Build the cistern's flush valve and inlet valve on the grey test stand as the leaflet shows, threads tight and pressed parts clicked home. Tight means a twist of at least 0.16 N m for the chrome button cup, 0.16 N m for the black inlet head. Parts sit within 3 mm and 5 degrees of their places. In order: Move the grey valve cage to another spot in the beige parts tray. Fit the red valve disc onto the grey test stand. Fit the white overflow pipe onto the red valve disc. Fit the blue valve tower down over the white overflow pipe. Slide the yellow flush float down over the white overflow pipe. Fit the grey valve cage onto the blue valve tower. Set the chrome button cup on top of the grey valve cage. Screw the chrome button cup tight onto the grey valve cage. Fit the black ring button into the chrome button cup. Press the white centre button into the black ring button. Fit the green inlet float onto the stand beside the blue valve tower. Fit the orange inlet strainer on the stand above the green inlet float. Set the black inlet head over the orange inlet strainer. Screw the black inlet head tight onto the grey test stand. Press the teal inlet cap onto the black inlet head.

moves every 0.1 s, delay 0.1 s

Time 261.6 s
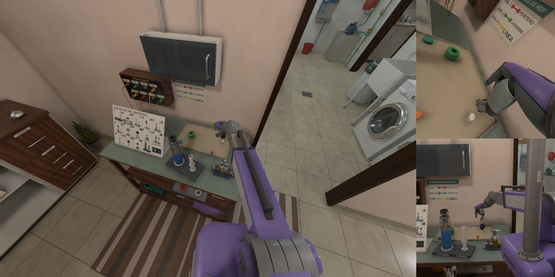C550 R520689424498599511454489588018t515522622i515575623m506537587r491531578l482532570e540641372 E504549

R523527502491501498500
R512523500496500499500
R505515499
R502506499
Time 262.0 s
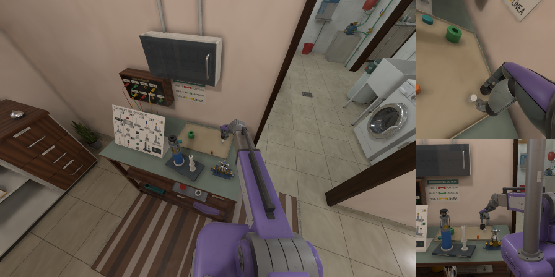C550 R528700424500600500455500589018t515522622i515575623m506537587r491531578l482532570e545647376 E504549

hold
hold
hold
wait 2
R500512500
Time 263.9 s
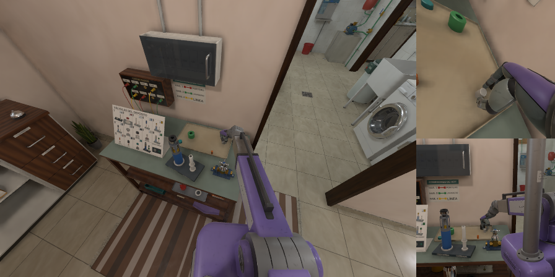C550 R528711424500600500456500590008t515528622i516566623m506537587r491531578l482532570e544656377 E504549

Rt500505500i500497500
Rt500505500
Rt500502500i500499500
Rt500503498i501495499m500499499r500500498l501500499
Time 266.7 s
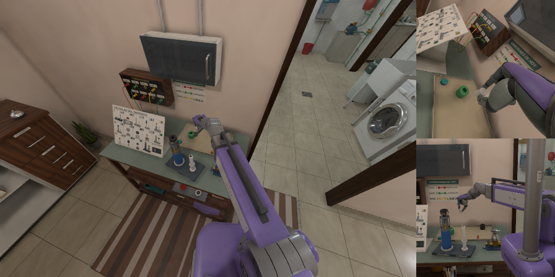C550 R478659409489595529446470578001t515532622i516563622m507533577r492530570l483531562e511621351 E504549

R465468472499496502500
R466469470496496500500
R467470469492496498500
R469472469487497495500
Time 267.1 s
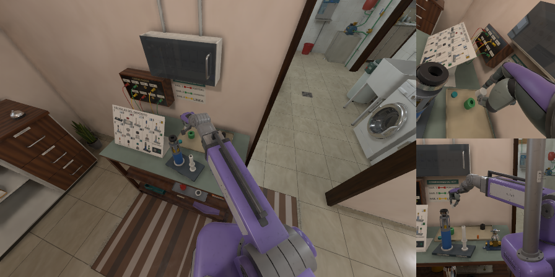C550 R464646397489597523441475577001t515532622i516563622m507533577r492530570l483531562e500609343 E504549

R471475469484498493500
R473480469485498493500
R475488469487498494500
R482499474491499496500
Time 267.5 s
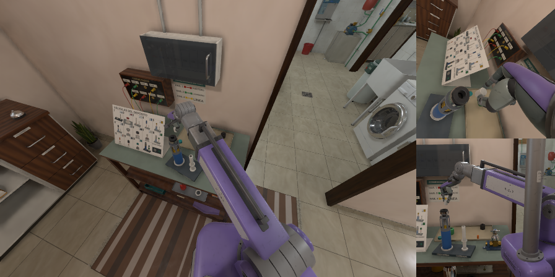C550 R453638383498600504438495578001t515532622i516563622m507533577r492530570l483531562e488596341 E504549

R490510485495499498500
R497514495
R500509499
hold
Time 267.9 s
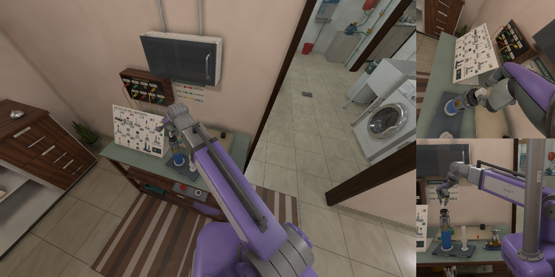C550 R450641379500600500437500578001t515532622i516563622m507533577r492530570l483531562e485598340 E504549

hold
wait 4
R501501500
R502503501
R502505501500500499500
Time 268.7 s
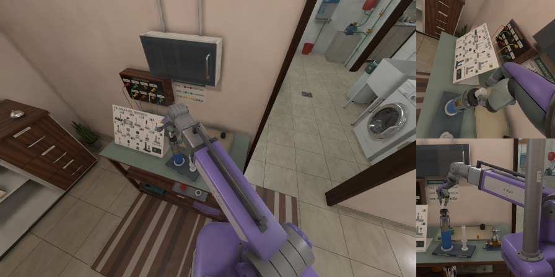C550 R450642379500600500437500578001t515532622i516563622m507533577r492530570l483531562e485599340 E504549

R502506500
R501507500
R501507500
R501507500
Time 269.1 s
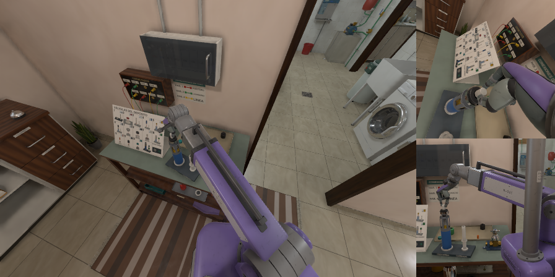C550 R451644380501600500437500578001t515532622i516563622m507533577r492530570l483531562e485600340 E504549

R501506499
R501506499
R501506499
R501505500t501506498i500496499
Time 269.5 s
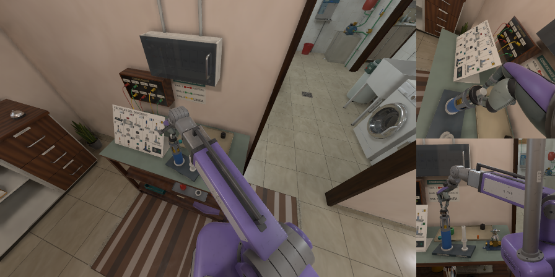C550 R451646380501600500437500578001t515532622i516563622m507533577r492530570l483531562e485602340 E504549

hold
hold
R501501499
hold
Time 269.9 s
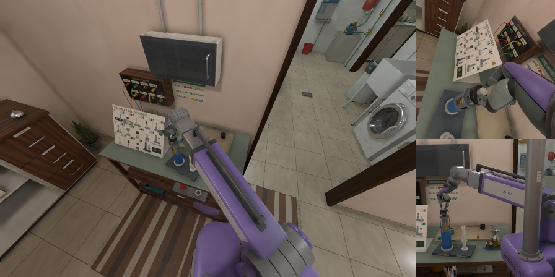C550 R451647380501600500437500578001t516533622i516564622m507533577r492530570l483531562e485603340 E504549

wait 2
Rt500502500i500497500r500500499
Rt500499500i500499500r500500501l501500500
Ri500501500r499500500l499500500
Rr500500499l499500500
Rt500499500i500501500r500500499l501500500
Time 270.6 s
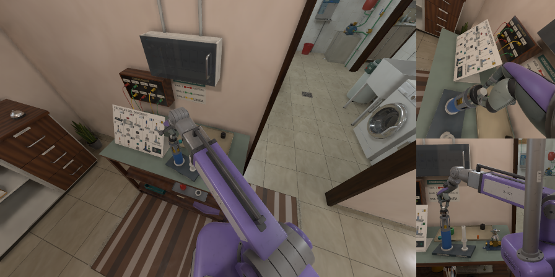C550 R451647380501600500437500578002t516532622i515565623m507533577r491530570l482531562e485603340 E504549

Ri500502500l501500500
Rt500497500i500503500
Rt500496500i500502500
Rt500498500
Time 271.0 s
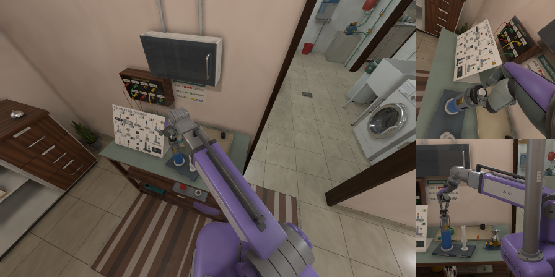C550 R451647380501600500437500578005t516530622i515567623m507533577r492530570l483531561e485603340 E504549

Rt500498500m500500502r500500502l500500502
Rt500497500i500501500m500501505r500501503l500501504
Ri500502500m500501506l500502504
Rm500501505r500501503l500502504
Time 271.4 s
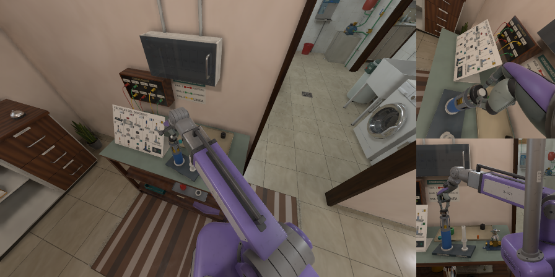C550 R451647380501600500437500578010t515526622i516568623m507534581r492531573l482532565e485603340 E504549

Rm499501503r499501503l500501502
Ri500501500m499501503r499501503l500500502
Rm500501503l500500502
Rm500501502r500500502
Rm500501501l500500502
hold
Rl500500503
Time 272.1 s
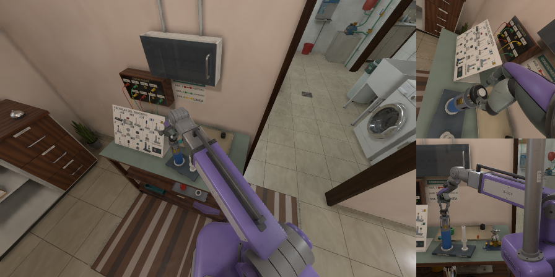C550 R451647380501600500437500578012t515526622i516570623m506536587r491532578l482532570e485603340 E504549

Rl500500501
Rl500500501
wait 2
R501492500
R501483499
R501478499
R501479499
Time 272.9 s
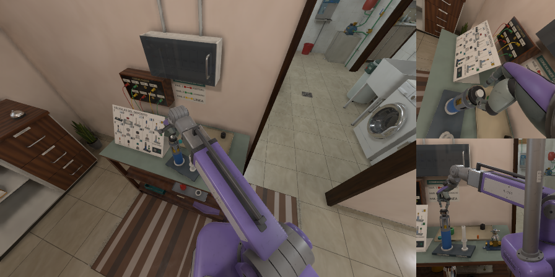C550 R451643380501600500437500578012t515526622i516570623m506536587r491532578l482532570e485598340 E504549

R501487500
hold
hold
hold
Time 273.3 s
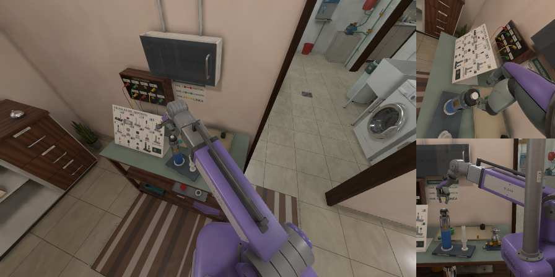C550 R451638380501600500437500578012t515526622i516570623m506536587r491532578l482532570e485596340 E504549

B499496500
B498484500
B496469500
B495456500
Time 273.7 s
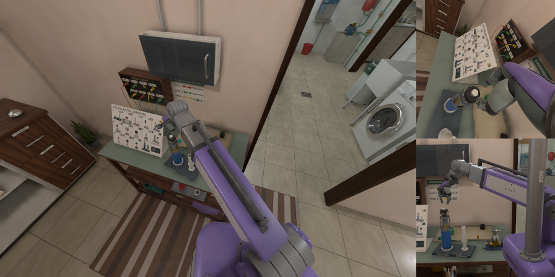C549 R460636383501600500438501579012t515526622i516570623m506536587r491532578l482532570e495593343 E504549

B494450500
B494452500
B495460500
B496472500
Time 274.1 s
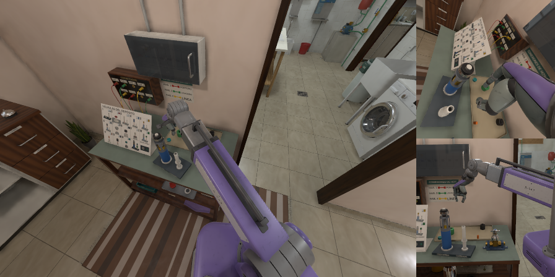C549 R455633380500600500439500579012t515526622i516570623m506536587r491532578l482532570e488591340 E504549

hold
hold
hold
hold
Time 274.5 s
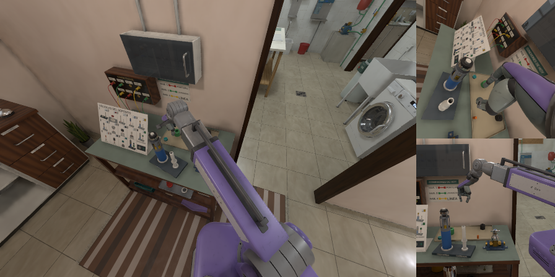C549 R450635379501600500436500577012t515526622i516570623m506536587r491532578l482532570e485592340 E504549

hold
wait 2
Ri499501500
Rt499495501i500507500m500502505
Rt499484503i500518500m499516522
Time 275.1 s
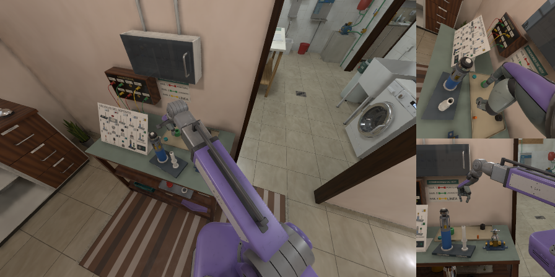C549 R451635379501600500436500577014t515525622i515572623m506537588r491532578l482532570e485592340 E504549

Rt500473501i503526498m498536533
Rt500472499i507526496m500553528
Rt500479497m501548514
Rt500489498i505508498m502534503
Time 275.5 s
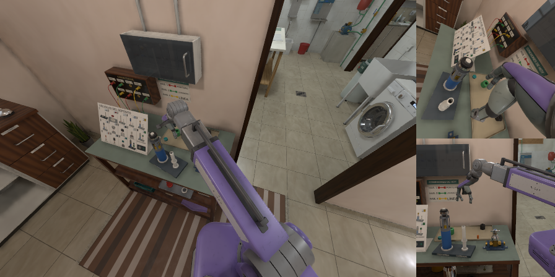C549 R451635379501600500436500577085t515494623i521601620m505588623r491532578l482532570e485592340 E504549

Rm501517500
hold
R501502502t500503500i501498501m500497500
R498508510501501502500t500507500i500495502m500492500
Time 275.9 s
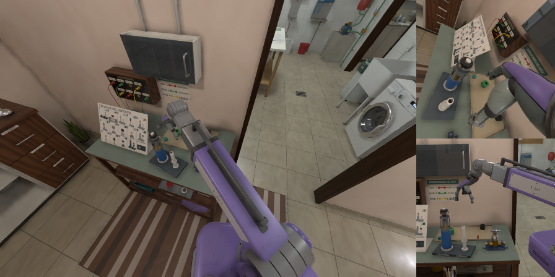C549 R451635379501600500436500577093t515491622i523603619m506604623r491532578l482532570e485592340 E504549

R495516519503503504500t500510500i500492502m500489500
R494522527507504507500t500511500i500491502m500490500
R494524530510505510500t500505500i500491502m500496500
R495525530512506513500t500505500m500496500
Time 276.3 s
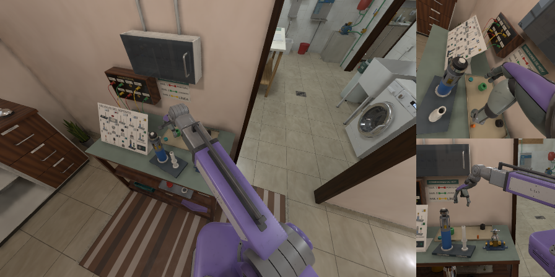C549 R447643389492599507441489580075t515502622i524593622m506592623r491532578l482532570e485601345 E504549

R495526530511508514500t500501500i500496501m500499500
R495527532508509514500t500504501i500496501m500498500r500499497l501500498
R494530537504511514500t500501500i501500500r500499500l501500501
R494533541499512512500t500502500i500499500m500498500r500500499l501500501
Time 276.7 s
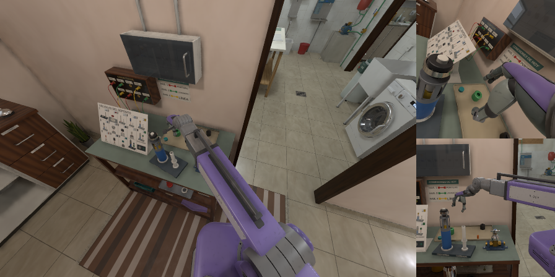C549 R444654403475595519455471584069t515505622i524588623m506590623r491531577l482532569e486617351 E504549

R494534544495512510500t500503500i500499500m500498500r500499497l501500499
R494534544492513509500t500501500i500501500m500499500r500501500l500501501
R494534544491513508500t500499500m500501500r500500501
R495534543489513506500
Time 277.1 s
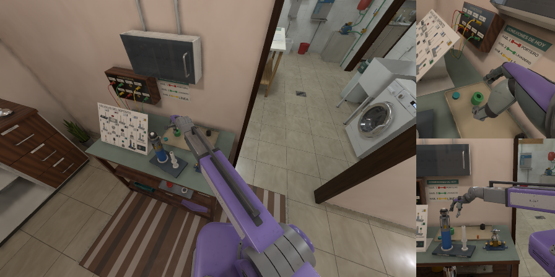C549 R440667421466593514474476593067t515507622i524589623m506589623r491531578l482532569e481628367 E504549

R495534543488512504500l500500501
R495535543487511501500
R496535541487509499500r500500499
R498535536490507499500
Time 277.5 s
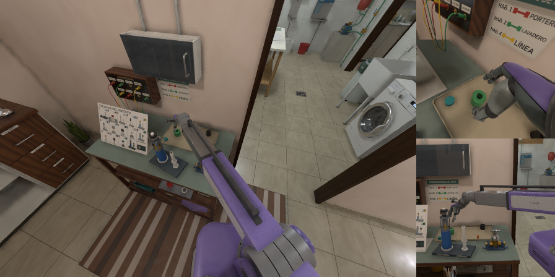C549 R437682438466594502489494599069t515506622i524590623m506590623r491531579l482532570e473636388 E504549

R499532528494505500500
R499527517497503500500
R500521507499502500500
R501511501
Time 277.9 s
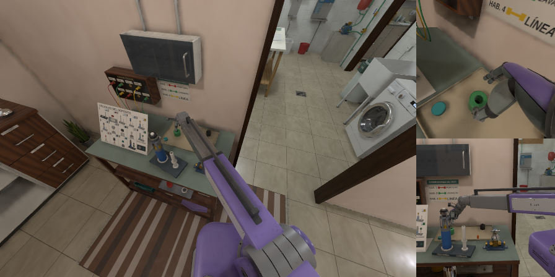C549 R436693446466594497494501600069t515505622i524590623m506590623r491531578l482532570e471645398 E504549

hold
hold
hold
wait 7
R501511498
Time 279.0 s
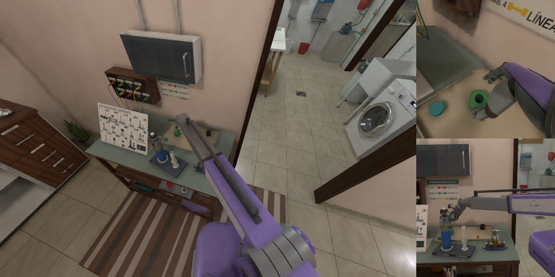C549 R437694446466594498494500600069t515505622i524590623m506590623r491531578l482532570e471646397 E504549

R501522498
R500525498
R500520499
R501512499
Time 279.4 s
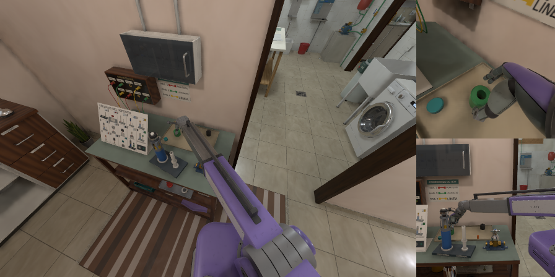C549 R436702446466594498494500600069t515505622i524590623m506590623r491531578l482532570e471653397 E504549

hold
hold
Rt500502500m500499500
Rt500505500i500496500m500495500
Rt500505500
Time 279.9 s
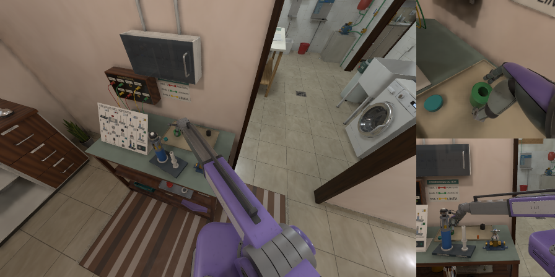C549 R437704446466594498494500600068t515506622i524589623m506589623r491531578l482532570e471654397 E504549

Ri500495500m500495500
Rt500502500i500495500m500495500
Rt500502500i500494500m500495500
Rt500502500i500495500m500495500
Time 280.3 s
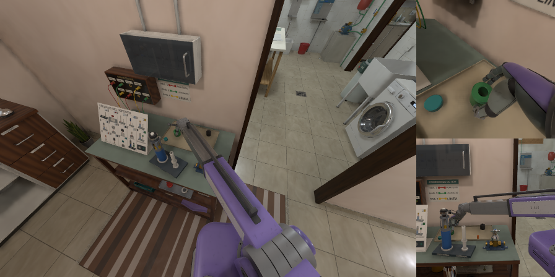C549 R437704446466594498494500600057t515511622i524583623m506582623r491531578l482532570e471654397 E504549

Rt500503500i500495500m500494500
Rt500504500i500495500m500494500
Rt500502500i500495500m500494500
Rt500503499i500499500m500498499
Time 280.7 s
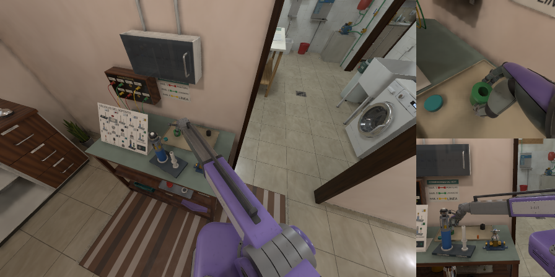C549 R437704446466594498494500600050t515512622i524577623m506577623r491531578l482532570e471654397 E504549

Rt500509499i499498500m500497499r500499497l501500499
Rt500515498i499495500m500495498r500499496l502499496
Ri499493499m500492498r500499496
Rt501515497i499491499m500490498r500499496l502499496
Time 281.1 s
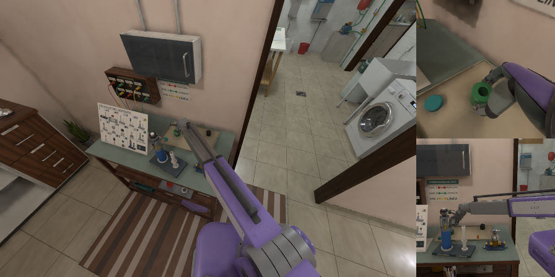C549 R437704446466594498494500600048t515514622i524577623m506577623r491531576l482532567e471654397 E504549

Rt501515497r500499496l501499496
Rt501516497r500499496l501499496
Rr500499496l501499496
Ri500492499r500499496l501500496
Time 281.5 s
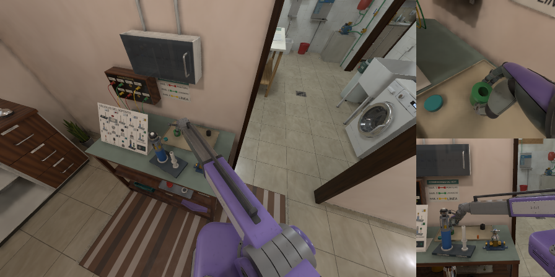C549 R437704446466594498494500600047t515514622i523577623m506576623r492529572l483530562e471654397 E504549

Rr500499496
R501495498r500499496
R501485498r500500496l500501498
R500475490501499501500
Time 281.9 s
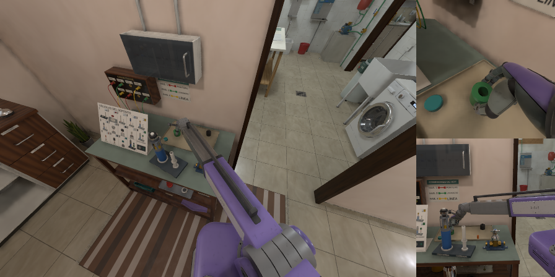C549 R437703446466594498494500600047t515514622i524576623m506576623r492528568l484530558e471652397 E504549

R500470478503497501500
R500468465505494502500r500500497
R501467458506491503500
R502469454505489503500
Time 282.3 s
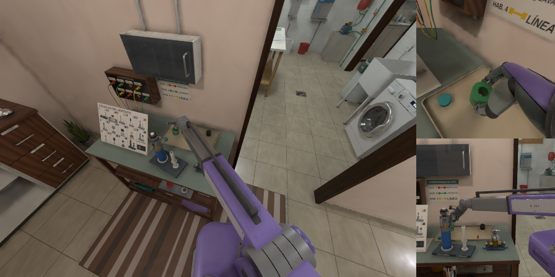C549 R436690436464593501488495599047t515514622i524576623m506576623r492529565l483531557e474643384 E504549

R502469453503488501500
R503469452500486500500
R503471452498485498500
R504472453496484497500
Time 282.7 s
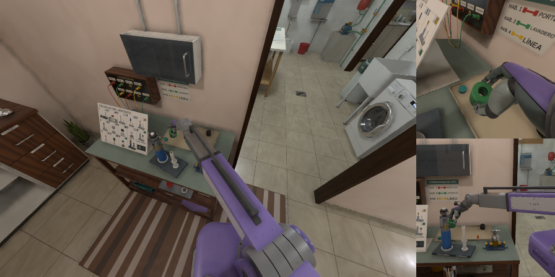C549 R438678417463593497471491595047t515514622i524576623m506576623r492528565l483531556e481632369 E504549

R504473453493484496500
R505472453494484497500
R507473452496485498500
R509475450498487499500
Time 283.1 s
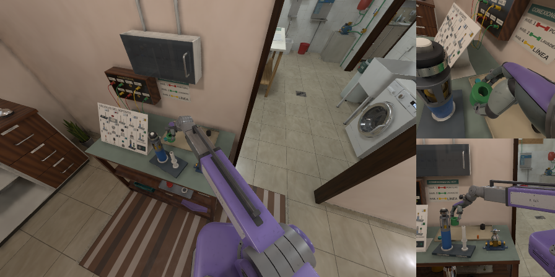C549 R440667397470594485452499587047t515514622i524576623m506576623r492528565l483531556e485621359 E504549

R510476450499488500500
R510480452499490500500
R510485457499493500500
R508494467499496500500
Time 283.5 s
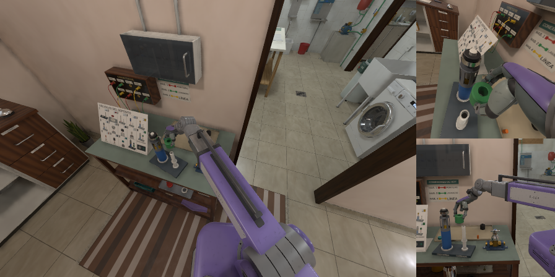C549 R444657378473594480439499579047t515514622i524576623m506576623r492528565l483531556e491614345 E504549

R505505480
R503510491499499500500
R502507497499499500500
hold
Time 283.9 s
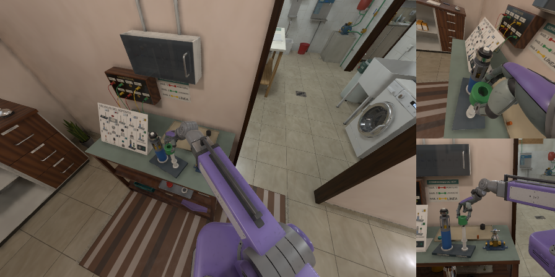C549 R446659370474594479437500578047t515514622i524576623m506576623r492528565l483531556e493615340 E504549

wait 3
R501501500
hold
Rt502516497r500500498
hold
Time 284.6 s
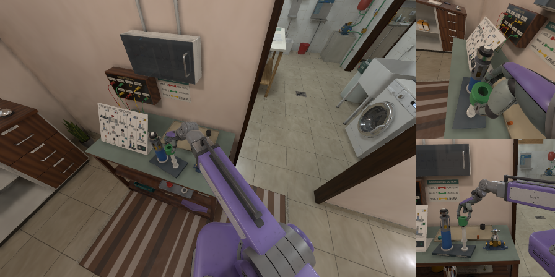C549 R446659370474594478437500577047t515514622i524576623m506576623r492528565l483531556e493615341 E504549

hold
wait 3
R501501500
R502503500
R502505500
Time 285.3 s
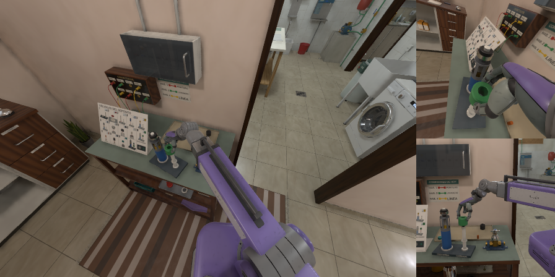C549 R446659371474594478437500577047t516514622i524577623m506576623r492528565l483531556e493616341 E504549

R502506500
R501507500
R501507500
R501507499
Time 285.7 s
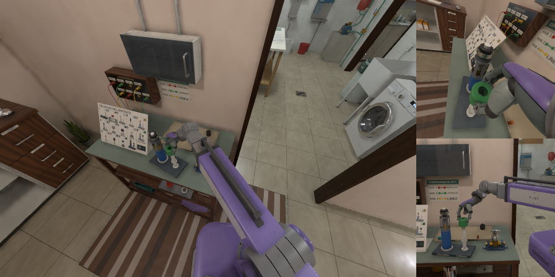C549 R446662371474594478437500577047t516514622i524577623m506576623r492528565l483531556e493618341 E504549

R501505499
R501503499
hold
hold
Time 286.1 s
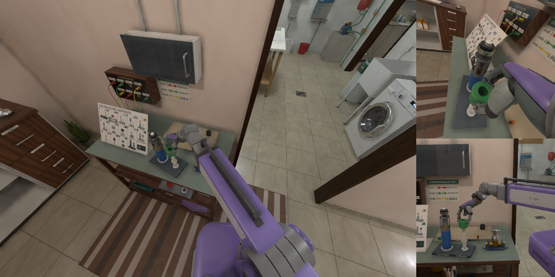C549 R446663371474594478437500577047t516514622i524577623m506576623r492528565l483531556e493619341 E504549

R501509500501500501500
R500517500
R501525499
R501527499t500515497
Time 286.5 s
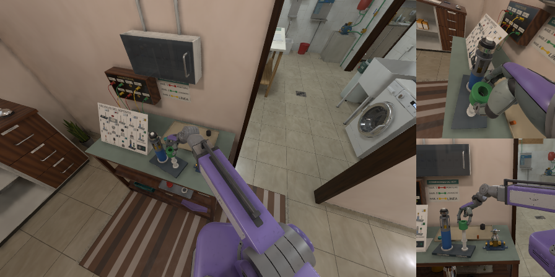C549 R446668371473594479437499577047t516514622i524577623m506576623r492528565l483531556e493624341 E504549

R501529500
R501528500
R501525499
R501521499
